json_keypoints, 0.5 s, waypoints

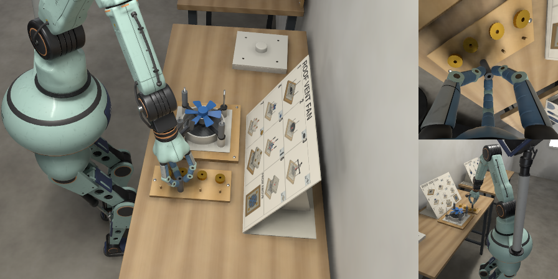R 249 -406 67, 14 -22 -97, 23 -94 24, 14, tips 0 -14 147, 13 8 148, -14 8 147. Base. Camera 160 -1111 1071, 15 62 -77, 98 -22 1
{"arm": {"points": [232.2, -380.2, 182.5, 244.6, -390.0, 62.3, 252.7, -422.4, 70.7], "thumb": [0.0, -14.0, 147.2], "index": [13.0, 7.5, 147.8], "middle": [-14.4, 8.4, 147.3]}, "base": [0.0, 0.0, 0.000]}

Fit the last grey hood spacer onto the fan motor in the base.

{"arm": {"points": [233.2, -377.9, 200.8, 247.2, -394.9, 82.4, 252.0, -413.9, 87.5], "thumb": [0.0, -1.0, 139.2], "index": [-4.0, -2.2, 136.9], "middle": [2.8, -1.9, 136.4]}, "base": [0.0, -0.4, 0.000]}
